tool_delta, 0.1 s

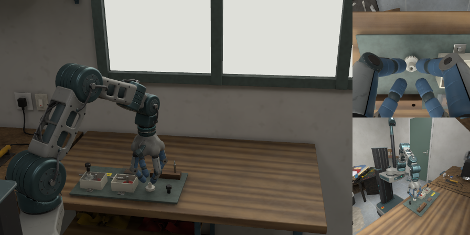R -116 782 1381, -1 100 0, -55 0 84, 28, tips 0 -24 157, 23 0 157, 0 23 158, -23 0 157. Camera 853, -1 38 92, 100 3 0

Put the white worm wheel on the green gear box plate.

R500500508500500500498t500501500i498500500m500497500r502500500
